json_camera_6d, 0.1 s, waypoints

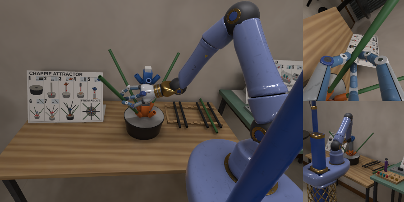R -124 -10 799, -95 21 23, -8 -88 48, 21, tips 0 -15 147, 17 11 147, -17 10 147. Base. Camera 704, 8 -84 -53
{"arm": {"position": [-0.124, -0.010, 0.799], "rotation": [-0.304, -0.432, -0.849, -0.081, -0.876, 0.475], "gripper": 0.021, "thumb": [0.000, -0.015, 0.147], "index": [0.017, 0.011, 0.147], "middle": [-0.017, 0.010, 0.147]}, "base": [0.000, 0.000, 0.000]}

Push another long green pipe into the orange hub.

{"arm": {"position": [-0.122, -0.006, 0.806], "rotation": [-0.303, -0.430, -0.850, -0.083, -0.877, 0.473], "gripper": 0.006, "thumb": [0.000, 0.000, 0.139], "index": [0.011, 0.000, 0.143], "middle": [-0.011, -0.001, 0.142]}, "base": [0.000, -0.001, 0.000]}
